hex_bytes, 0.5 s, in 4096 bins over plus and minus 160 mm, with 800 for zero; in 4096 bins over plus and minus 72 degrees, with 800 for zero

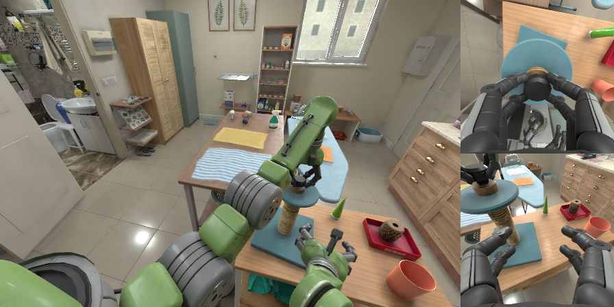R 268 482 268, 50 50 71, 82 0 -57, 80, tips 19 -48 147, 18 48 146, -18 48 146, -18 -48 146. L 248 420 456, 0 100 0, 99 0 -12, 25, tips 20 20 146, 18 -21 146, -18 -21 147, -18 21 146. Camera 755, 0 55 83, 100 0 0

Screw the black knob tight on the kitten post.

8017FD8038008008005E88008008008008008008008008008008008008038028078017FD60EABF7F487C80C80078980C8007797FF800876808
